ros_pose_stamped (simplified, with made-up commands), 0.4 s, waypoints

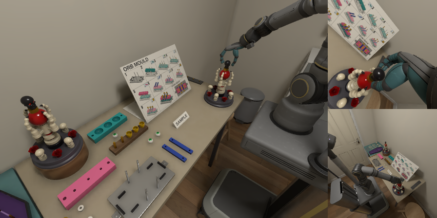R 413 -152 1036, 0 0 -100, 100 -1 0, 41, tips 13 12 104, 20 66 105, 6 66 105. Base. Camera 139 694 1400, 49 -59 -64, -76 -64 0
pose: {position: {x: 0.4131, y: -0.1524, z: 1.0361}, orientation: {x: 0.712, y: 0.702, z: 0.002, w: 0.001}}
gripper: {position: 0.0414}
thumb: {thumb_x: 0.0126, thumb_y: 0.0122, thumb_z: 0.1044}
index: {index_x: 0.0200, index_y: 0.0663, index_z: 0.1050}
middle: {middle_x: 0.0056, middle_y: 0.0661, middle_z: 0.1048}
base: {forward: 0.0000, left: 0.0000, turn_left: 0.000}

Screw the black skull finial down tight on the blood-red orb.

pose: {position: {x: 0.4132, y: -0.1525, z: 1.0361}, orientation: {x: 0.716, y: 0.698, z: 0.002, w: 0.000}}
gripper: {position: 0.0182}
thumb: {thumb_x: 0.0126, thumb_y: 0.0240, thumb_z: 0.1045}
index: {index_x: 0.0200, index_y: 0.0547, index_z: 0.1051}
middle: {middle_x: 0.0056, middle_y: 0.0548, middle_z: 0.1048}
base: {forward: 0.0001, left: -0.0009, turn_left: 0.001}
